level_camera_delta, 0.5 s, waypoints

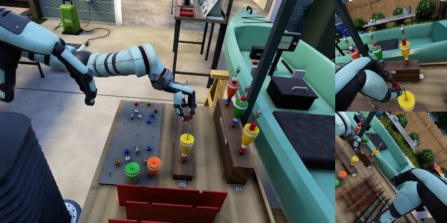R -141 170 230, 0 100 0, 99 0 14, 81, tips 13 -10 103, 18 89 104, 3 90 105. L 88 402 477, 24 86 -44, -88 0 -47, 4, tips 13 -26 104, 14 -48 105, 5 -38 53. Base. Camera 616, 5 63 77, 100 -7 0

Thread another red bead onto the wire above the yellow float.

R500500500500500500500 L509504487500500500496t501488496i502511496m500501501 B500500500
